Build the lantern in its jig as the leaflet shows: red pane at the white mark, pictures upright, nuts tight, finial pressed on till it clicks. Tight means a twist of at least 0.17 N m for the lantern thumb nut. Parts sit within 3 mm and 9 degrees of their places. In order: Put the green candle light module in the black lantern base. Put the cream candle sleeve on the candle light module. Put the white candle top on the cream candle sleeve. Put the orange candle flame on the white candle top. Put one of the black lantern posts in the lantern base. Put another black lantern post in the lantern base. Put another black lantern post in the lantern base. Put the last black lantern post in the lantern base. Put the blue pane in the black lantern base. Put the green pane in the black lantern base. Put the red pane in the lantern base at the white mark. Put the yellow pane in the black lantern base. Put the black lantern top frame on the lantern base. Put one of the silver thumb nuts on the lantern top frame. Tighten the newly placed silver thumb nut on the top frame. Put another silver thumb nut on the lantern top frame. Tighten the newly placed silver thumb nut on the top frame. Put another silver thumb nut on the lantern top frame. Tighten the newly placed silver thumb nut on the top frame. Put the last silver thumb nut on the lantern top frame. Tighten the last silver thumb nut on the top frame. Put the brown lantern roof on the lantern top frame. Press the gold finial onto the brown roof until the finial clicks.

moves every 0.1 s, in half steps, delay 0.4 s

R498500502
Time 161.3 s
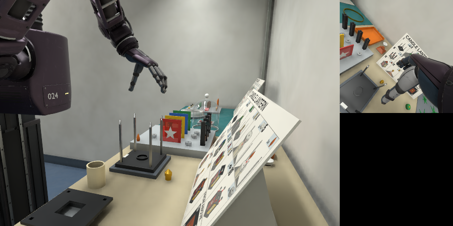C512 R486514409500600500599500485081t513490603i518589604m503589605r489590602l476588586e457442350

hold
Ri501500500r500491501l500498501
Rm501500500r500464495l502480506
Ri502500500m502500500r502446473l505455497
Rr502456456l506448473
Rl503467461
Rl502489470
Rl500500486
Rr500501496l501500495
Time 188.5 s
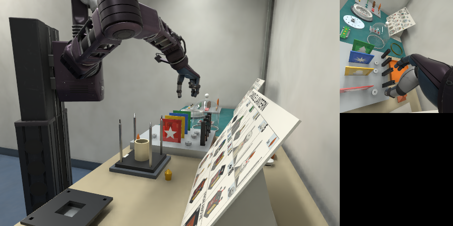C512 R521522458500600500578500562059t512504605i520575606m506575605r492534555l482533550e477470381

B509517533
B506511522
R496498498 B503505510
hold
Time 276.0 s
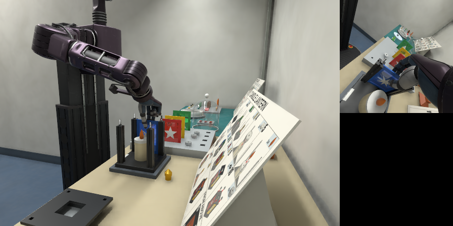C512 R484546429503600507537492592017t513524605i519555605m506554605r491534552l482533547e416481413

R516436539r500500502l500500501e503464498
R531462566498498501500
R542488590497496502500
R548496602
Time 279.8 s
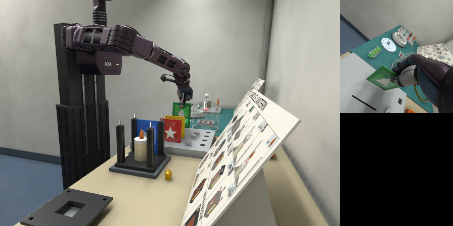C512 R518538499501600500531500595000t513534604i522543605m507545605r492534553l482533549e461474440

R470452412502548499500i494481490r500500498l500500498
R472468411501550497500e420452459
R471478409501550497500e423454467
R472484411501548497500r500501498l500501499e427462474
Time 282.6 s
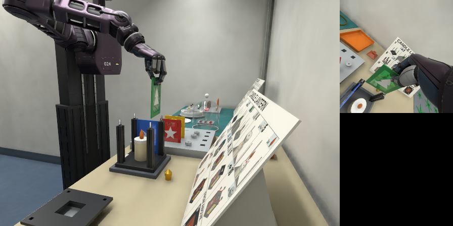C512 R492510414510599496594489467000t512535604i521543605m505545605r491536547l482535543e400454412

hold
hold
hold
R501500502499500498500
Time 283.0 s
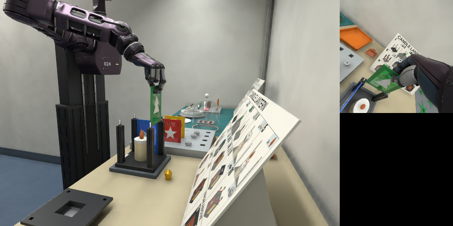C512 R492515414511599496592488463000t512535604i521543605m505545605r491536547l482535543e401458412

R501500502501500497500
R501502502
R501506502
R499510503
R499512503t508535478i494479489
R499510503
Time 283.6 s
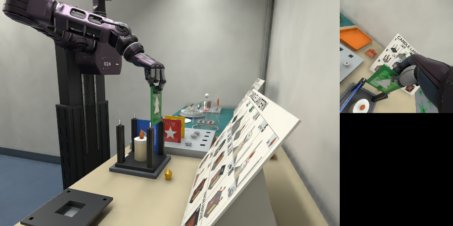C512 R492515414513599496592487463000t512535604i521543605m505545605r491536547l482535543e401458412

hold
hold
hold
R499514503t506529484i496482491m499485491
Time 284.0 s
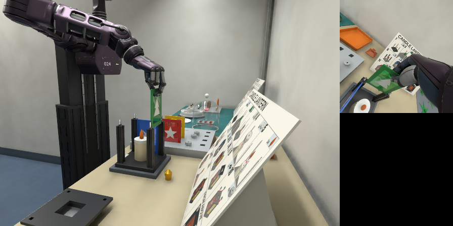C512 R492517414513599496592487463000t512535604i520543606m505544605r491536547l482535543e401459412

R499530503t506523489i497485493m499488493r500501500
R499548503t505519492i497487494m499489495
R502556503t505516493i498489495m499491495
R501562504t505515494i500491496m500492496
R499562503t505514495i501492497e516528499
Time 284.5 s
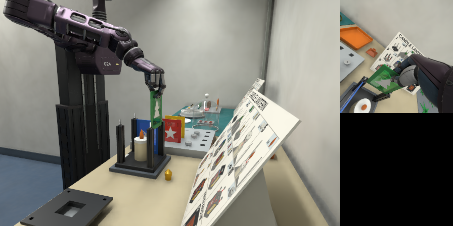C512 R492520414513599496592487463000t512535604i519544606m505544605r491536547l482535543e401460412

R498564501t504513496i500493497m501493496e514526500
R499564503t503512496m500494497
R499558503t503511496
R499544503
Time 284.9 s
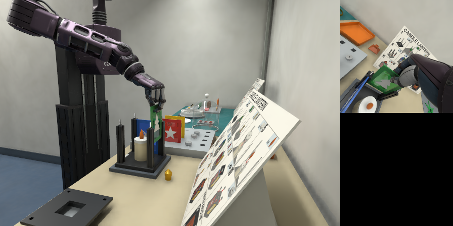C512 R492531414512599496592487464000t512533604i518543605m504544605r491536547l482535543e403465411

R499528503m499495497
R499510503t503510497i498494498
hold
hold
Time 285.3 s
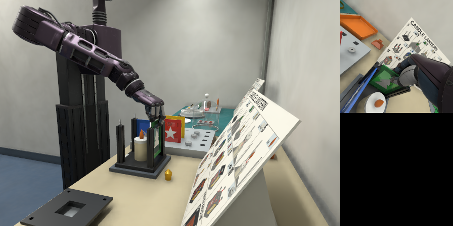C512 R492543414512599496592487464000t513533605i520543605m506544605r491536547l482535543e406471411

Rt501505499i500497499m500497499
Rt500500499i501500500m500499500
Rt500498500i500502500m500502500
Rt500496500i500504500m500504500
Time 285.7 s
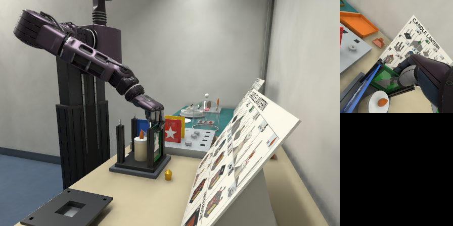C512 R492546414513599496592487464000t513533605i519544606m505545605r491536547l482535543e407473411

Rt500492500i500509500m500509500r500500501l500500501
Ri500509500m500507500r500498505l500499503
Rt500496500i500506500r500499503
Rr500498505l501499504
Rr500500503l500500503
Rt500501500
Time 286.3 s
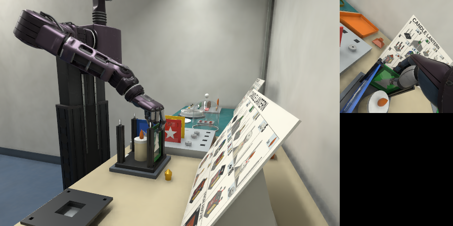C512 R492546414513599496592487463007t512528605i520548606m505549606r491536547l482535543e407473411

R499484503r500500502
R501460504500498500500l501500501
R504436514498486501500
R508422531498468504500r500500501
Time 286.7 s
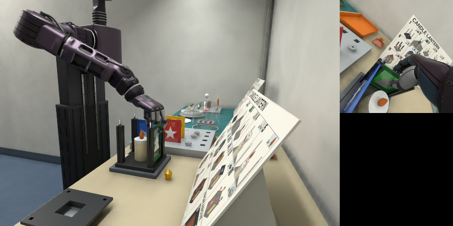C512 R492546414513599496592487463017t512524605i520554606m505554605r491534553l482534547e407473411

R513426544498452504500e497444502
R516446557498440504500l500499501e507464503
R518472560496434505500r500499501e518488502
R519488562497430507500e531492503
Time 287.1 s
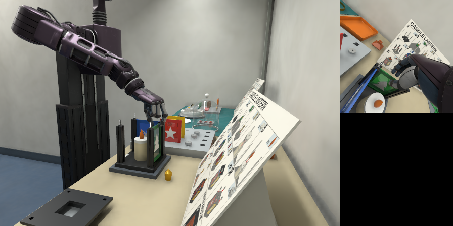C512 R492539415513599496593487467016t512525605i520554606m505554605r491534554l482534549e406470411

R520498563497428507500
R521502565498430504500
R520506566498430504500
R517510566499430506500
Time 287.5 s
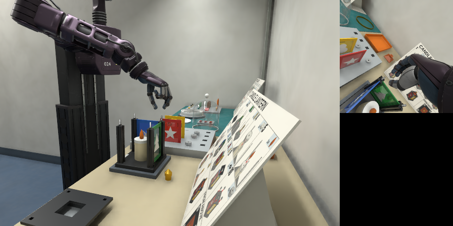C512 R495528425510599498599490504016t512525605i520554606m505554605r491534555l482533550e407462412

R517516566497428507500
R517522566496428505500
R517540563496432505500e573536526
R516562561498436504500e578544535
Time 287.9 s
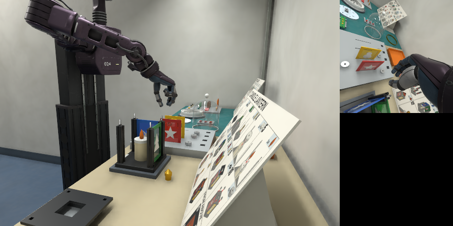C512 R499529437507600500586494550016t512525605i520554606m505554605r491533556l482533550e416464413

R515578548498450504500
R508578531498468501500
R502566513498486501500
R498538504
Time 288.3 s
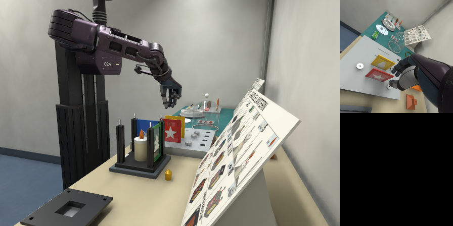C512 R502533449502600501553498585016t512525605i520554606m505554605r491533556l482533550e429472416

R499518503
R499506503
hold
hold
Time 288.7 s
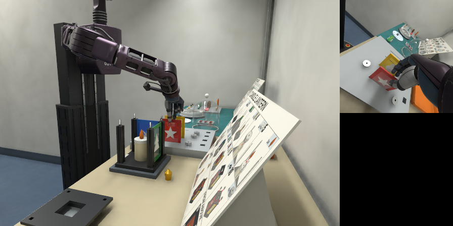C512 R504548456500600500530500595016t512525605i520554606m505554605r491533556l482533550e439482422

hold
Rt500506500i500493500m500495500
hold
Rt500506500i500493500m500494500
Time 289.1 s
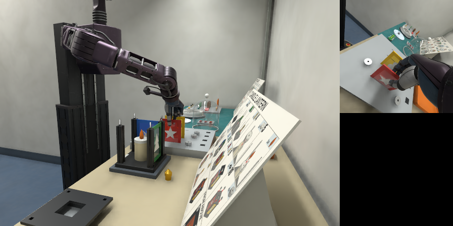C512 R504551456500600500530500595016t512525605i520554606m505554605r491533556l482533550e439484423

Rt500506499i500492499m500494499
Rt500506500m500494500
Rt500504500i500496499m500495500
R499484503t502514494i498492497m500495497r500500499l500500499
R499460503t504528485i496486493m499489492r500500497l501500498
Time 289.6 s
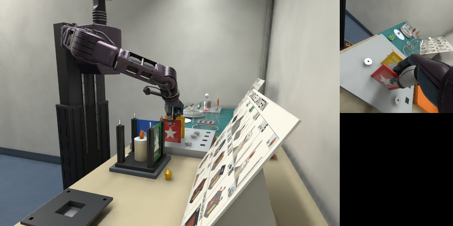C512 R504551456500600500530500595005t512530605i520548606m505549606r491533556l482533550e439484423

R497428499500502500500t506537475i494481489m498484488e488454486
R492402496500508500500t505535477l501501498e482438480
R483390489500518500500t505536477i492481490r500500498l501500498e458430473
R472388480501532497500m498483489r500500498e436434468
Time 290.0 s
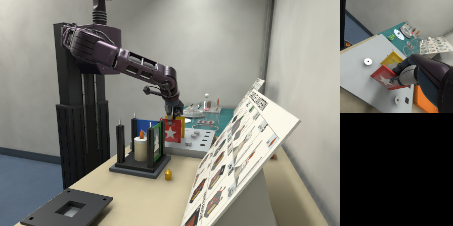C512 R504550456500600500530500595000t513532605i521544606m505544606r491533556l482533550e439483423

R461398466502546496500t507535478r500500498l500500498e413436466
R451412455502560496500
R444432451503568498500r500500498l500500498
R443450449503572498500
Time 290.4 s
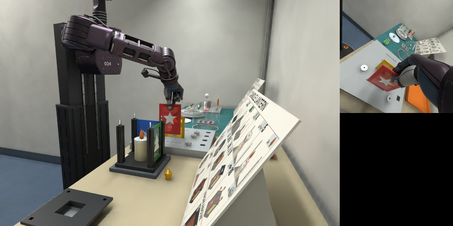C512 R503533455500600500536500593000t512535604i520543605m506545605r492533553l482533547e435472419

R441464448504572495500r500501498l500501498
R441474448502572496500
R443480449502572496500
R444482448503574498500r500501499l500501499
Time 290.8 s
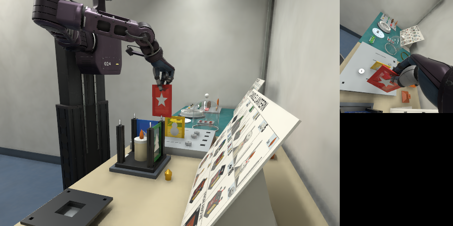C512 R494515446503600500568498573000t512535604i521543605m505545605r492533551l482533545e415460413

R445482450503572498500
R445484450502570496500
R453488457501560497500
R464496467501548497500i493480489r500501499
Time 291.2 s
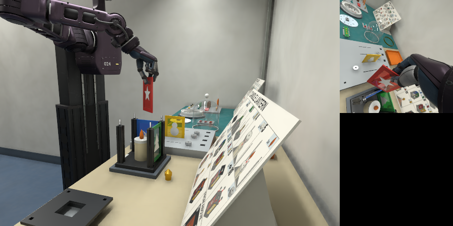C512 R482509435507600500595494531000t512535604i521543605m505545605r492534549l482534543e394458412

R478504478502532499500
R493512493
R500512500
hold
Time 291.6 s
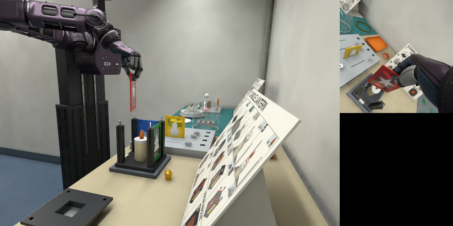C512 R471506424509600498598491484000t512535604i521543605m505545605r492535548l482535543e379462414

R499502503
R499500503498500501500
hold
hold
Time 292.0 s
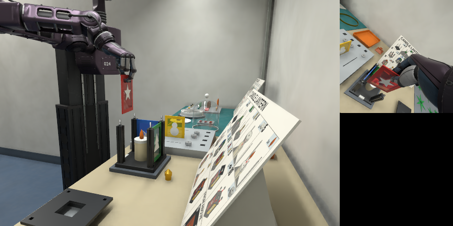C512 R468508422510599498595490471000t512535604i521543605m505545605r492536547l482535543e376464415

hold
hold
hold
R504500502
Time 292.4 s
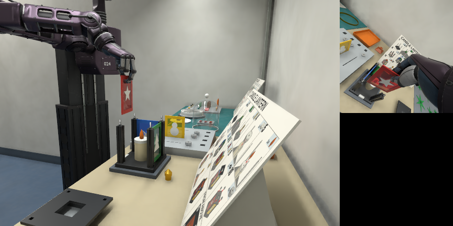C512 R468508421509600497595490471000t512535604i521543605m505545605r492536547l482535543e376464415

hold
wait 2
R498508501504510499500t508535477
R497520499507518500500e500500500
R499530498507516500500e502502499
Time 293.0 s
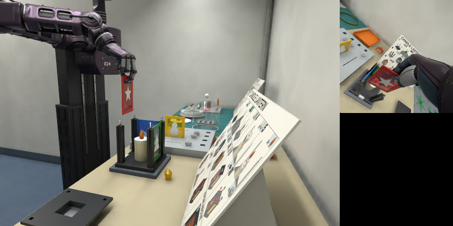C512 R469508422509600497595490471000t512535604i521543605m505545605r492536547l482535543e377464415

R501532502e504502499
R501524502
hold
hold
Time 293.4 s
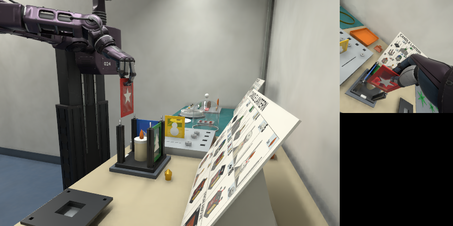C512 R468511421509600500593491463000t512535604i521543605m505545605r492536547l482535543e377464415

hold
hold
R499500503
R499502503
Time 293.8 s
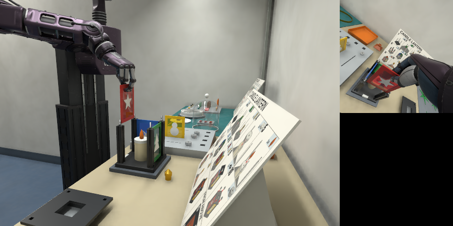C512 R468515421509600500592492462000t512535604i521543605m505545605r492536547l482535543e377464415

R499506503
R499508503
R501510502
R501512502
R501498502
hold
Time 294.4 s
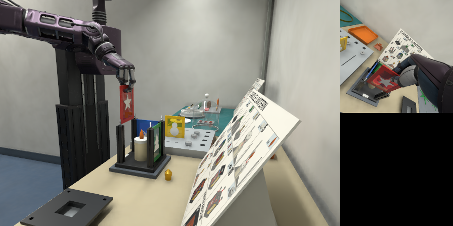C512 R468516421509600500592492462000t512535604i521543605m505545605r492536547l482535543e377464415

Rt508535478i493479488
hold
hold
hold
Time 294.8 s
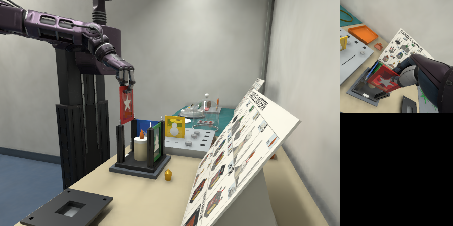C512 R468516421509600500592492462000t512535604i521543606m505545605r492536547l482535543e377465415

R499496503
R501494502
R501494502
hold
hold
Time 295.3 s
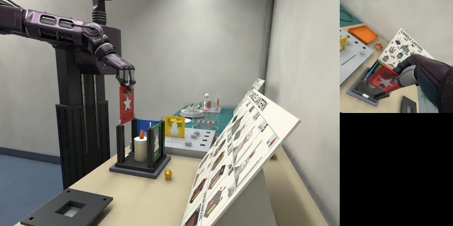C512 R468516421509600500592492462000t512535604i520543606m505545605r492536547l482535543e377465415

hold
hold
R502498503499498498500
R502502503498498497500
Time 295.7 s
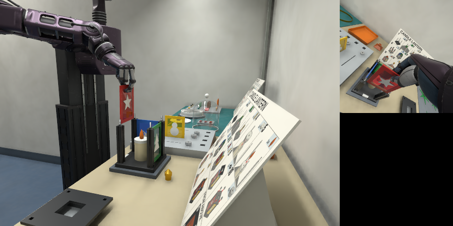C512 R468515421509600500592492462000t512535604i520543606m505545605r492536547l482535543e377464415

R499506503
R499510503
R499512503
R501510502
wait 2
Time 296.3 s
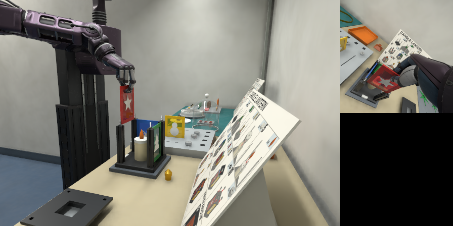C512 R468516421511599500592490463000t512535604i520543606m505545605r492536547l482535543e377465415

hold
R501514502t507529484i495482491m499486492
R501532502t506523489i495485493m499489494
R501550502t506519491i496487494m499491495
R501556502502500499500t506517493i497488495m500492496
